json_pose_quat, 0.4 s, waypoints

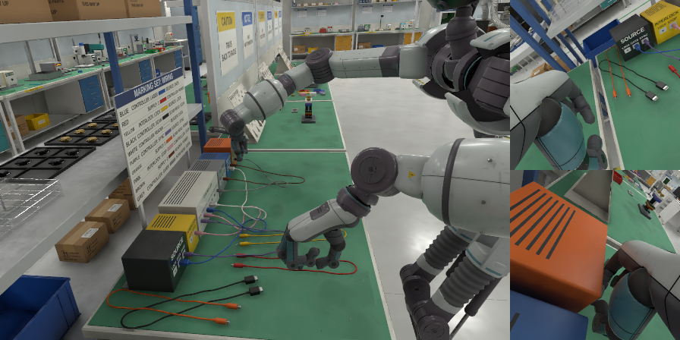R 810 -440 43, -1 0 -100, -16 -99 1, 0, tips 17 49 133, 29 68 136, 9 56 79. L 486 493 185, 1 1 -100, -99 -17 -1, 10, tips 24 -37 133, 26 -80 136, 8 -54 93. Base. Camera 490 1093 675, 15 -90 -40, -99 -14 -5
{"right": {"position": [0.810, -0.440, 0.043], "rotation": [0.002, 0.997, -0.079, -0.003], "gripper": 0.000, "thumb": [0.017, 0.049, 0.133], "index": [0.029, 0.068, 0.136], "middle": [0.009, 0.056, 0.079]}, "left": {"position": [0.486, 0.493, 0.185], "rotation": [0.008, -0.763, 0.646, 0.000], "gripper": 0.010, "thumb": [0.024, -0.037, 0.133], "index": [0.026, -0.080, 0.136], "middle": [0.008, -0.054, 0.093]}, "base": [0.000, 0.000, 0.000]}

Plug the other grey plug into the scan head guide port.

{"right": {"position": [0.817, -0.438, 0.041], "rotation": [0.002, 0.997, -0.077, -0.005], "thumb": [0.025, 0.052, 0.131], "index": [0.028, 0.063, 0.134], "middle": [0.009, 0.054, 0.086]}, "left": {"position": [0.488, 0.493, 0.183], "rotation": [0.007, -0.763, 0.646, 0.001], "index": [0.026, -0.080, 0.135]}}
